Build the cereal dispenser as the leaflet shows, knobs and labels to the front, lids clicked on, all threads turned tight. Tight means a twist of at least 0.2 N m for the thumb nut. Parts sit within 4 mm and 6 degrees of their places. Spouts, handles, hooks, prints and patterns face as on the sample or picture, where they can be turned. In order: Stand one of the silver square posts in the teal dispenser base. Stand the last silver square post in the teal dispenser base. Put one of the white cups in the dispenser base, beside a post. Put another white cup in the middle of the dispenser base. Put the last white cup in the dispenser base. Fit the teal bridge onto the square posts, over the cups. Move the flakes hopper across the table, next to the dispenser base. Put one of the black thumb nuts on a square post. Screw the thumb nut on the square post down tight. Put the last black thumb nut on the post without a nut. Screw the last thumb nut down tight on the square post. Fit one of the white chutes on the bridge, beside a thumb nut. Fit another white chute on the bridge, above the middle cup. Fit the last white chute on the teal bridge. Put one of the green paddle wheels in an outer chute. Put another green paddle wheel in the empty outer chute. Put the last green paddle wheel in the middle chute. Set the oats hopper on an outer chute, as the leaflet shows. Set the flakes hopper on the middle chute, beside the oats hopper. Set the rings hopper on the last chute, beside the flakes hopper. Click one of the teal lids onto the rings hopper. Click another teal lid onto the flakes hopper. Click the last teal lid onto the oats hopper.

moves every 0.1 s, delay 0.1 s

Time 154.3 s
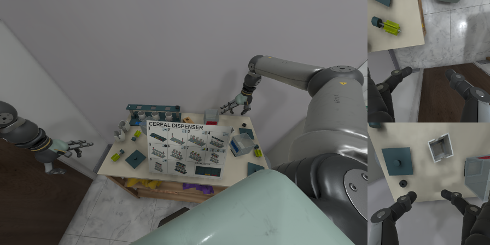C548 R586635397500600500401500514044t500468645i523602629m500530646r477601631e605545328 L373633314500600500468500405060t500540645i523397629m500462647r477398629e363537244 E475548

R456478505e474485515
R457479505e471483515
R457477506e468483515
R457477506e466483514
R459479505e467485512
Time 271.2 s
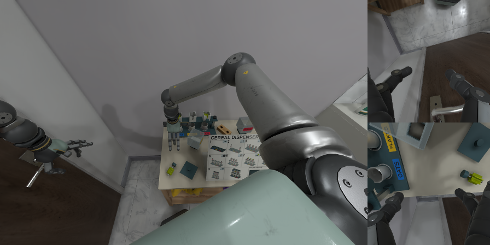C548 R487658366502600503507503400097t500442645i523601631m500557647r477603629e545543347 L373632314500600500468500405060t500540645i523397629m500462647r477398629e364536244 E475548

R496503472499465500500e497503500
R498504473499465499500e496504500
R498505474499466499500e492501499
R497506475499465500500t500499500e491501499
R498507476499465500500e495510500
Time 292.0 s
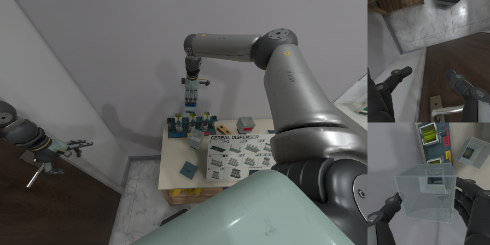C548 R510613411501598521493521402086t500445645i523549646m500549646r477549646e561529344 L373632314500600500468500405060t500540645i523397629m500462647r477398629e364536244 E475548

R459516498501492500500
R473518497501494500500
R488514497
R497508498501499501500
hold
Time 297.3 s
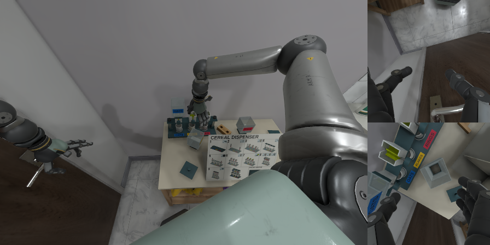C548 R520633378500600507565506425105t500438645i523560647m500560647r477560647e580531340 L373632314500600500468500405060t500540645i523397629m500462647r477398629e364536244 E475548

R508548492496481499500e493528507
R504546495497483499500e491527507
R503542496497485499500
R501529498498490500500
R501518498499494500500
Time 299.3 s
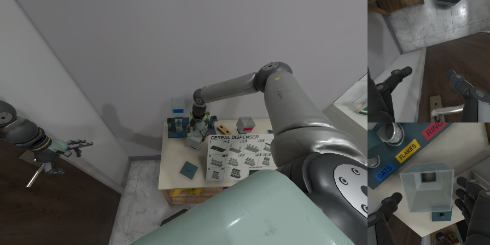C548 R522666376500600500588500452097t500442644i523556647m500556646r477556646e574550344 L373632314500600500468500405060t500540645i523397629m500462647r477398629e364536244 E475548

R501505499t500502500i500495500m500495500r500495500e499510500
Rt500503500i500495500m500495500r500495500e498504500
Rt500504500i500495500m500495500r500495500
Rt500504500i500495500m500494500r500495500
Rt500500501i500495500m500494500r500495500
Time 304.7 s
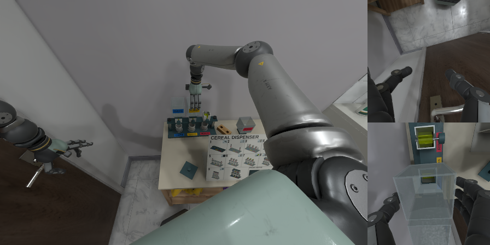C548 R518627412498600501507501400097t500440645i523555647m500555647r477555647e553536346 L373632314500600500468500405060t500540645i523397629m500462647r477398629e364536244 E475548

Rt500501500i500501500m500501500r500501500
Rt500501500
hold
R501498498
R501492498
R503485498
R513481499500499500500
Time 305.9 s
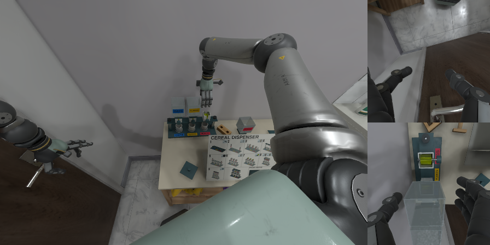C548 R535621411499600501513501401098t500441645i523557647m500557647r477557647e565531344 L373632314500600500468500405060t500540645i523397629m500462647r477398629e364536244 E475548

R526542487499496499500
R520539487500497500500
R514529490500497500500
R510516494
R505507497
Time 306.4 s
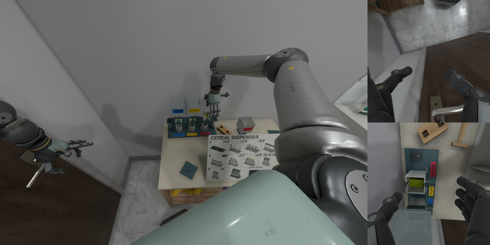C548 R547640406500600500520500402098t500441645i523557647m500557647r477557647e577539342 L373632314500600500468500405060t500540645i523397629m500462647r477398629e364536244 E475548

R502501498
hold
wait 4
R499499499
hold
hold
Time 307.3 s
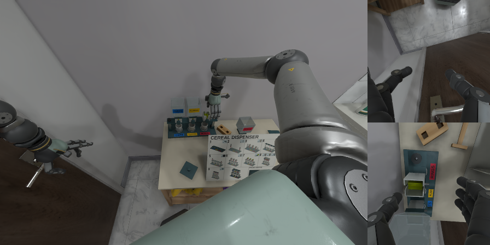C548 R548641406500600500520500402098t500441645i523557647m500557647r477557647e578540343 L373632314500600500468500405060t500540645i523397629m500462647r477398629e364536244 E475548

hold
B499497499
B496489496
B491476492
B487463487
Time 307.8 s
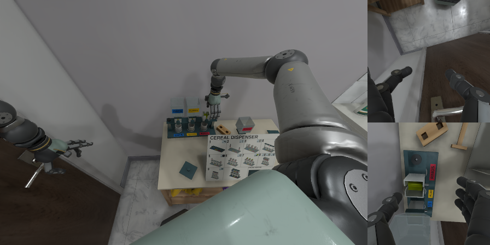C548 R548641406500600500520500402098t500441645i523557647m500557647r477557647e579540343 L374633314501600500468500405060t500540645i523397629m500462647r477398629e365536244 E475548

B483453483
B480446481
R503500499 B478442480
B478442479
B479444480
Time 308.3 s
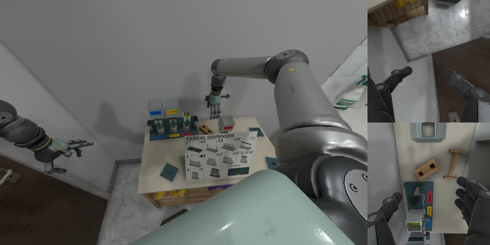C548 R548641405499600500519500402098t500441645i523557647m500557647r477557647e578540342 L373632314500600500468500405060t500540645i523397629m500462647r477398629e363536243 E475548

B482450482
B486460485
B489470488
B493482494
hold
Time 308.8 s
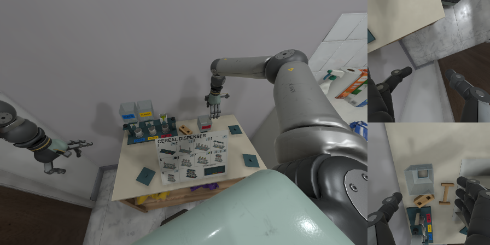C548 R546641405499600500520500402098t500441645i523557647m500557647r477557647e575540342 L372632314500600500468499405060t500540645i523397629m500462647r477398629e361536244 E475548

hold
hold
hold
hold
hold
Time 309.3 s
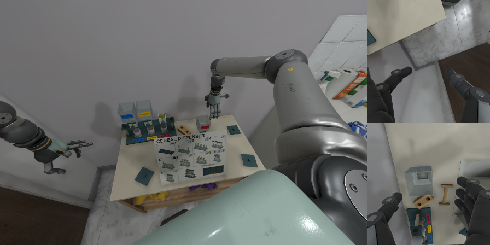C548 R548641406500600500520500402098t500441645i523557647m500557647r477557647e579540343 L374633314501600500468500405060t500540645i523397629m500462647r477398629e365536244 E475548

hold
hold
hold
hold
R497502500502500500500t500498500i500502500m500502500r500502500
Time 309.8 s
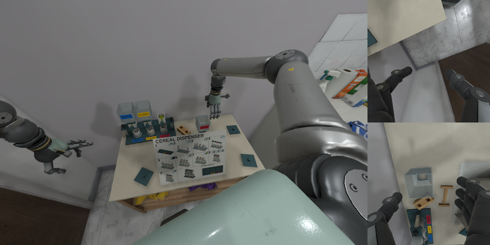C548 R548641406500600500520500402098t500441645i523557647m500557647r477557647e578540343 L373632314500600500468500405060t500540645i523397629m500462647r477398629e364536244 E475548

R494507502504500501500t500496500i500504500m500504500r500504500e500508501
R488515505506500502500e499515502
R483522508509500502500e499518502
R483526508511500502500
R486526506511500503500
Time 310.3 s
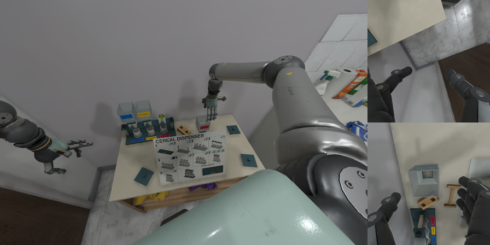C548 R542647409498600509520509402105t500438645i523561647m500561647r477561647e579545343 L373632314500600500468500405060t500540645i523397629m500462647r477398629e363536244 E475548

R492521503509500502500
R498514499506500501500
R500505498503500501500
hold
R500499499
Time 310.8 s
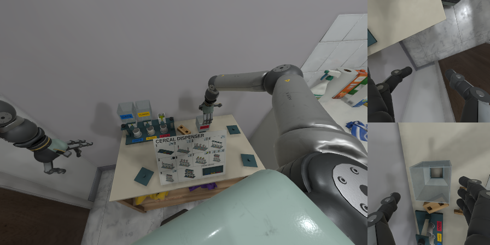C548 R539657411495598522519522404106t500437645i523561647m500561647r477561647e582550342 L373632314500600500468500405060t500540645i523397629m500462647r477398629e364536244 E475548

hold
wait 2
R501499499
R502499499
hold
hold
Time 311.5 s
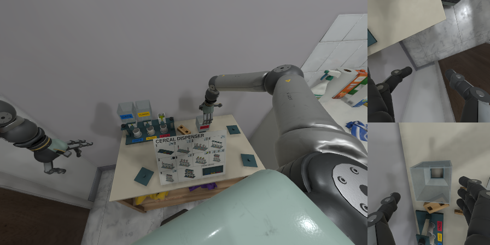C548 R539657411495597522519522404106t500437645i523561647m500561647r477561647e582551342 L373632314500600500468500405060t500540645i523397629m500462647r477398629e364536244 E475548

R500499499
hold
R500503499
R500509499
R500516499t500506500i500497500m500496500r500497500
R500522500t500507500i500495500m500495500r500495500
R500523500m500495500
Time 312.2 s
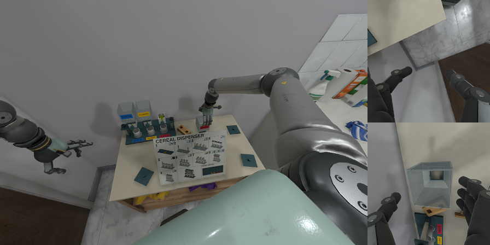C548 R539663411495597522519522404102t500440645i523560647m500559647r477560647e580553342 L373632314500600500468500405060t500540645i523397629m500462647r477398629e364536244 E475548

R500519500t500503500i500495500m500495500r500495500
R500511499t500501500i500495500m500495500r500495500
R500504498t500501500i500495500m500495500r500495500
Rt500502500i500495500m500495500r500495500
Rt500503500i500495500m500495500r500495500
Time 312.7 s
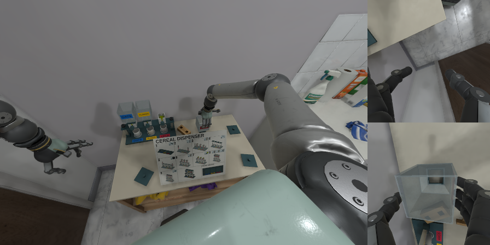C548 R539670411495597522519522404090t500444645i523552647m500552646r477552647e578558343 L373632314500600500468500405060t500540645i523397629m500462647r477398629e364536244 E475548

Rt500499500i500495500m500499500r500495500
Rt500504500i500498500m500498500r500498500
Rt500513501i500495501m500494501r500495501
Rt500522500i500492500m500490500r500492500
Rt500522500i500490500m500489500r500490500
Rt500522500i500487500m500486500r500487500
R500498499
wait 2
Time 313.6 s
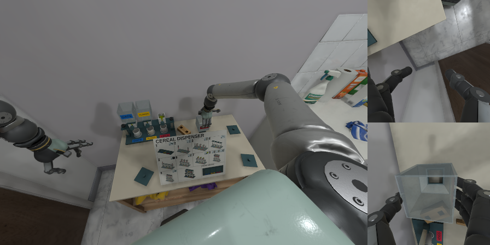C548 R539670411495597522519522404086t500446645i523551647m500551647r477551647e578558343 L373632314500600500468500405060t500540645i523397629m500462647r477398629e364536244 E475548

R500491499
R498482499
R489471498
R478465497
R465463497
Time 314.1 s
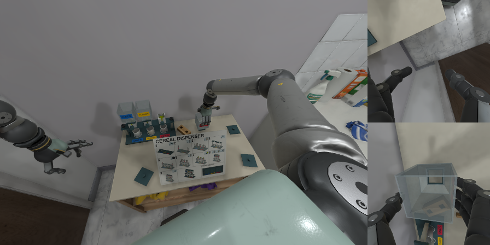C548 R535661411495597522519523404087t500446645i523551647m500551647r477551647e579554343 L373632314500600500468500405060t500540645i523397629m500462647r477398629e363536244 E475548

R457466496e473484507
R454469496e469484507
R454469497
R455469496
R454468496
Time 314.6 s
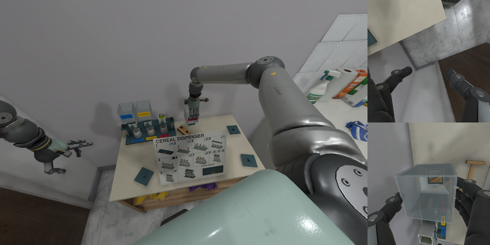C548 R512644410495597522519522404087t500446645i523551647m500551647r477551647e567546346 L373632314500600500468500405060t500540645i523397629m500462647r477398629e364536244 E475548

R455469496
R455469497
R455469496
R454468496
R454471496500501500500
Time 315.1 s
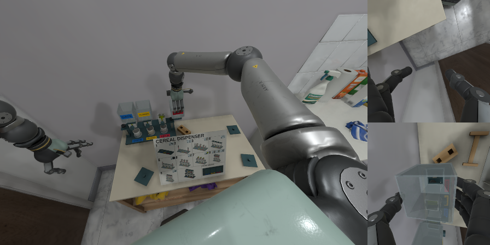C548 R487628409495598522519522404087t500446645i523551647m500551647r477551647e548539346 L373632314500600500468500405060t500540645i523397629m500462647r477398629e364536244 E475548

R453474496
R454482497
R458492497
R472504497501500500500
R489511498
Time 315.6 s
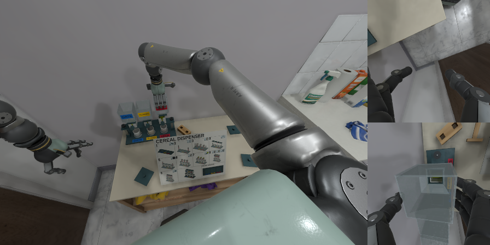C548 R463619408496598521518522404086t500446645i523551647m500551647r477551647e519538340 L373632314500600500468500405060t500540645i523397629m500462647r477398629e364536244 E475548

R500509499
hold
hold
hold
hold
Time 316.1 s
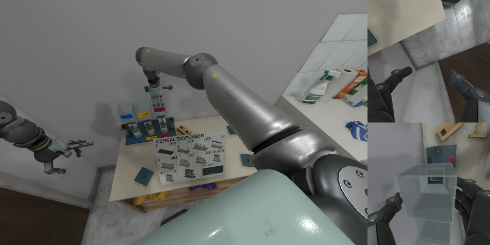C548 R461622408496597522518522404086t500446645i523551647m500551647r477551647e515541338 L373632314500600500468500405060t500540645i523397629m500462647r477398629e364536244 E475548

hold
R504499498
R505500497
hold
hold
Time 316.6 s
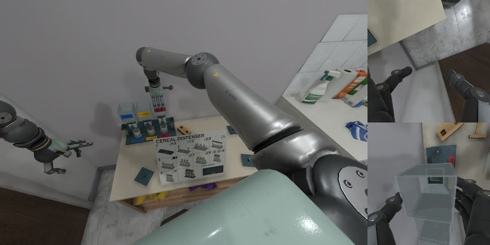C548 R461622408496597522518522404086t500446645i523551647m500551647r477551647e516541339 L373632314500600500468500405060t500540645i523397629m500462647r477398629e364536244 E475548

hold
hold
R503502499499500501500
R504505499
R504508499499499501500
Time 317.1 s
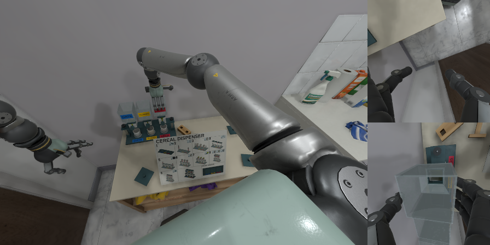C548 R461623408495598521518522404086t500446645i523551647m500551647r477551647e516541339 L373632314500600500468500405060t500540645i523397629m500462647r477398629e364536244 E475548

R503510498
R503509498
R502506498
R502503498
hold
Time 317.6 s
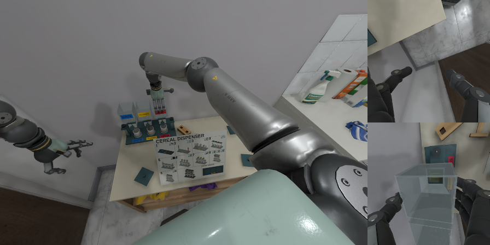C548 R461627408494598521519521404087t500446645i523551647m500551647r477551647e516544339 L373632314500600500468500405060t500540645i523397629m500462647r477398629e364536244 E475548

R503501498
hold
Rt500518500i500494500m500487500r500494500
Rt500512502i500498501m500492501r500498501
Rt500503504i500513500m500503503r500514500
Rt500487503i500539491m500514502r500535493
Rt500479499i500546484m500517500r500545485
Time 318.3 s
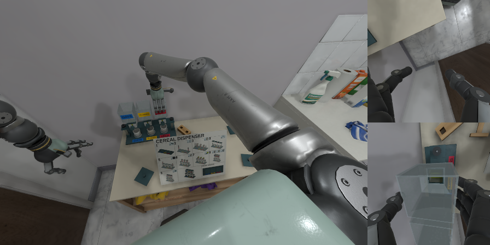C548 R461627409494598521519521404090t500446647i523558647m500554648r477558647e516544340 L373632314500600500468500405060t500540645i523397629m500462647r477398629e364536244 E475548

Ri500531487m500514498r500533486
Ri500515491m500511498r500517489
Ri500507495r500509493
Rt500496499
Ri500504497
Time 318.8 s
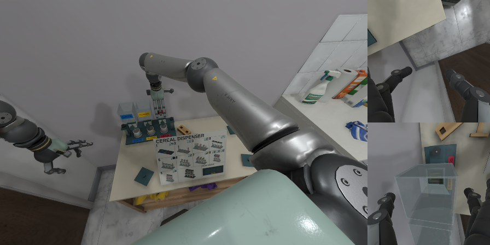C548 R461628408494598521519521404126t500427645i523600632m500574647r477600631e516544339 L373632314500600500468500405060t500540645i523397629m500462647r477398629e364536244 E475548

Rr500501499
R503498498
R503492498
R503484498
R506477498500502500500
R513477498500505501500t500502500m500498500
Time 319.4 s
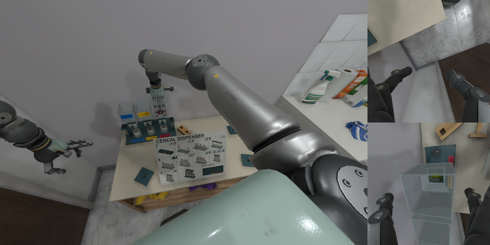C548 R462623408494598521518521404126t500424645i523603629m500574647r477602629e517542339 L373632314500600500468500405060t500540645i523397629m500462647r477398629e364536244 E475548

R530493499499511502500t500506500m500495500
R545512499499517503500t500509500m500492500e544501516
R553522500499521503500t500510500m500490500e548505514
R552522500499521503500t500510500m500490500e545509510
R551522499499521503500t500509500m500489500e543513507
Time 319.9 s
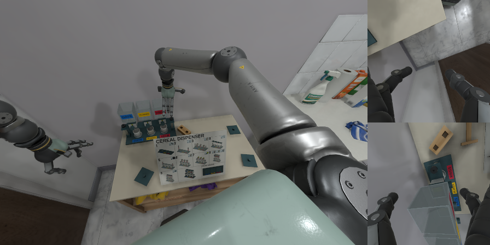C548 R481626409496598521490521403112t500434645i523603629m500564647r477602629e536539345 L373632314500600500468500405060t500540645i523397629m500462647r477398629e364536244 E475548

R551521499500521503500t500507499m500490499e542515505
R551522499500521503500t500506499m500490499
R551521500500521503500t500506500m500490500
R551522500500521503500t500507500m500489500
R551521500500521503500t500508500m500488500
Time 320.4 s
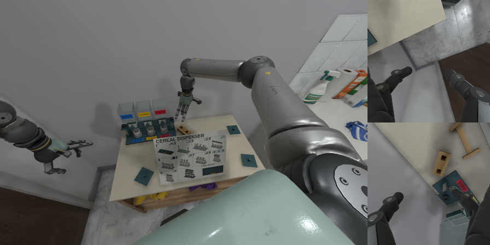C548 R508638409499598522452519414087t500444645i523603629m500548647r477602629e560546347 L373632314500600500468500405060t500540645i523397629m500462647r477398629e364536244 E475548

R551522500500521503500t500509500m500488500
R550522500500520503500t500509500m500488500
R550521500501521503500t500509500m500488500
R550520500501521503500t500509500m500490500
R551521499501521503500t500508500m500495500e525509490
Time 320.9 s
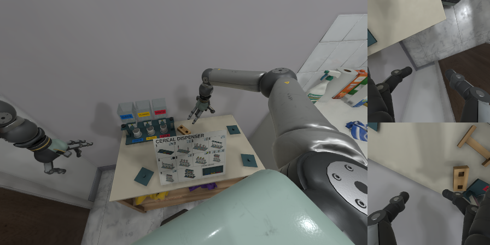C548 R535650409503598522422516440058t500455645i523603629m500531647r477602629e579553343 L373632314500600500468500405060t500540645i523397629m500462647r477398629e364536244 E475548

R550521500501520504500t500509500m500496500
R550522500502520504500t500510500m500498500
R549522500502521503500t500512500
R550521500501521503500t500503499m500495499r500500501
R549520500501520503500t500508498i500498502m500486496r500496504 L500499499
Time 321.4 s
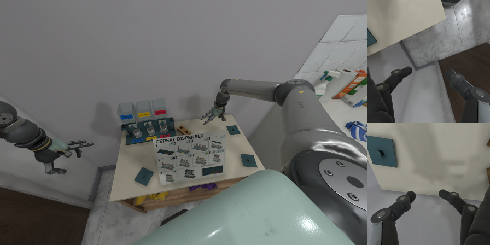C548 R563663409505597523404511475040t500468645i523603629m500526647r477602629e593560336 L373633314500600500468500405060t500540645i523397629m500462647r477398629e363536244 E475548

R551521500502521503500t500502500i500500499m500501500r500499500
R550521500503521503500t500504500i500500499m500499500
R550521500503521503500i500502498m500508502r500503497
R549522500502521504500t500501500i500504496
R544524500502520504500i500504496m500504501r500504496
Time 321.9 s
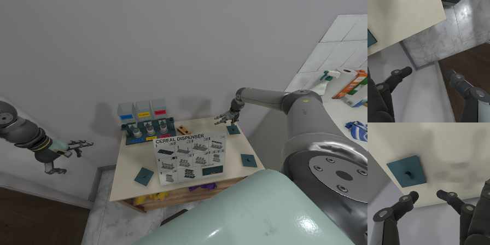C548 R590675410508597523401505515033t500472645i523600632m500523646r477599632e600566331 L373633314500600500468500405060t500540645i523397629m500462647r477398629e363536244 E475548

R538526499503520503500i500504496r500504496
R523522499502515502500
R510516499501509501500
R502508499501504500500
hold
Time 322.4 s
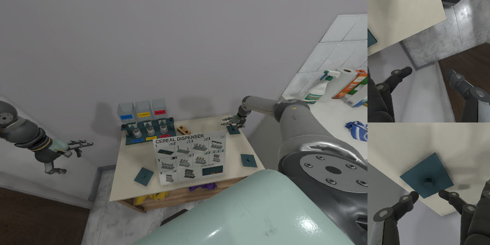C548 R604688410510597523409500541035t500472645i523600632m500526647r477599632e597575330 L373633314500600500468500405060t500540645i523397629m500462647r477398629e363536244 E475548

hold
hold
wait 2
R499498499
R497497499
hold
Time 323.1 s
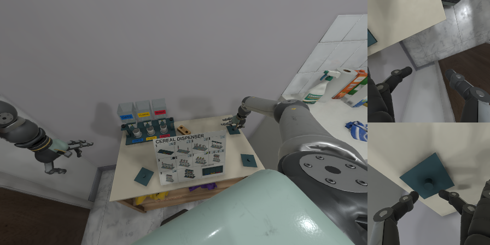C548 R604688410510597523409500542035t500472645i523600631m500526647r477599632e597575330 L373633314500600500468500405060t500540645i523397629m500462647r477398629e363536244 E475548

R499498499
R500499499
hold
R500500498
R500502498
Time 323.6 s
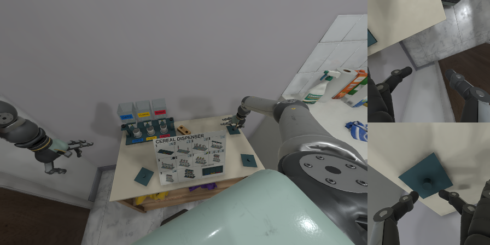C548 R604687410510597523409500541035t500472645i523600631m500526647r477599632e597575330 L373633314500600500468500405060t500540645i523397629m500462647r477398629e363536244 E475548

R500506498t500502500i500503498m500498500r500503497
R500512499t500504500m500495500e488508504
R500515499t500504500
R499512499t500504500m500495500
R500508498t500504500m500495500r500504496
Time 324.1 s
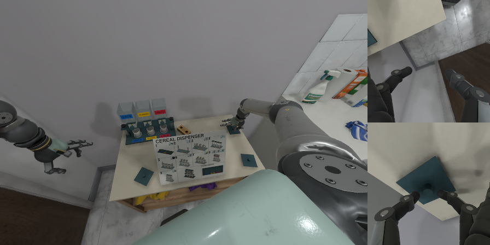C548 R604692410510597523409500541029t500475645i523602630m500522647r477598633e593578332 L373632314500600500468500405060t500540645i523397629m500462647r477398629e363536244 E475548

Rt500504500m500495500
Rt500504500m500495500
R500501498t500504500m500495500
Rt500505500m500495500
Rm500495500
